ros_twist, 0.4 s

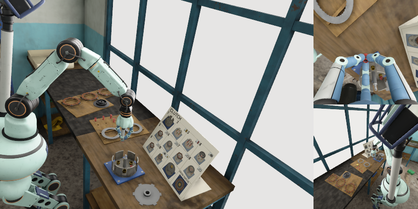R 403 -264 102, 0 1 -100, 37 -93 -1, 7, tips 0 -11 145, 9 5 145, -12 6 146. Base. Camera -160 -1184 922, 56 68 -48, 81 -57 15

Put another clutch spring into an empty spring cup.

twist: {linear: {x: -0.028, y: -0.232, z: 0.018}, angular: {x: 0.02, y: 0.00, z: 0.29}}
gripper: {position: 0.000}
thumb: {thumb_x: 0.000, thumb_y: 0.002, thumb_z: -0.001}
index: {index_x: -0.003, index_y: -0.002, index_z: 0.000}
middle: {middle_x: 0.004, middle_y: -0.003, middle_z: -0.005}
cmd_vel: {linear: {x: 0.000, y: 0.000}, angular: {z: 0.000}}
